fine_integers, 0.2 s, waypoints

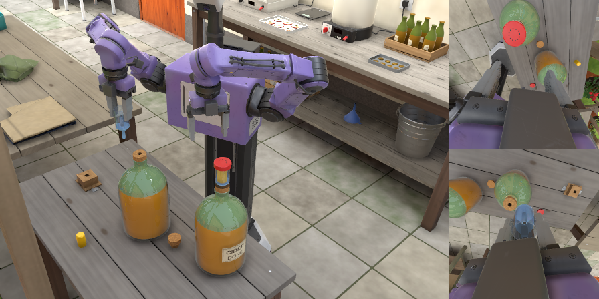R 475 -98 1146, 0 0 -100, 0 -100 0, 41. L 467 189 1159, 0 1 -100, 65 -76 0, 81. Base. Camera 1377 659 1808, -75 -34 -57, -43 90 2
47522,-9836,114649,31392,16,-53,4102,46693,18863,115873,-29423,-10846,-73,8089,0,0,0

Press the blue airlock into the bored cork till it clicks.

46862,-5944,112636,31437,-8,-30,3109,46692,18834,115888,-29426,-10847,-69,8089,-6,0,3
